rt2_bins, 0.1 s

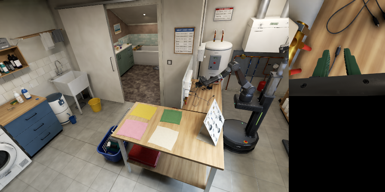R 681 74 150, 26 -50 -83, -89 -45 -1, 27. Base. Camera 601 1948 1252, 37 -74 -56, -92 -39 -9

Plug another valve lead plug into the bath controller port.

0 131 129 110 129 129 106 193 128 128 128
